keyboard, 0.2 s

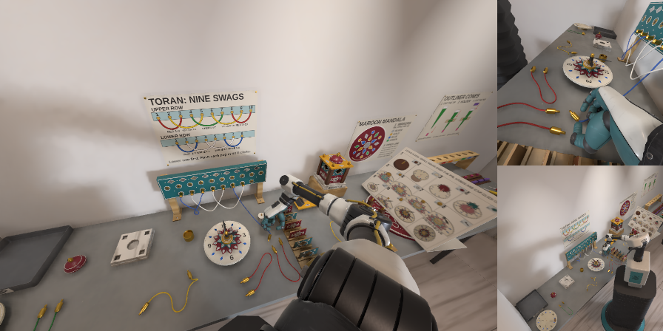R 113 677 442, 3 91 -41, -100 0 -8, 13, tips 17 28 106, 17 67 108, 7 44 74, -10 40 66, -21 39 60. Base. Head -45 35. Camera 717, 0 58 82, 100 0 0

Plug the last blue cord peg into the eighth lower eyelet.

> a6 f11 s3 q2
